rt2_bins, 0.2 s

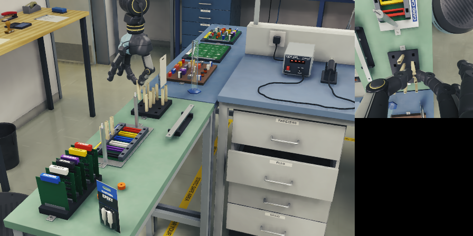R 643 -65 877, 0 0 -100, -65 76 0, 1, tips 0 -13 175, 30 102 173, 0 11 177, -30 102 173. Camera 258 -1472 1470, 32 83 -46, 93 -36 0

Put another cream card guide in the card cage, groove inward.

0 116 114 135 129 129 62 255 128 128 128 128 128 128 128 128 128 128 128 128
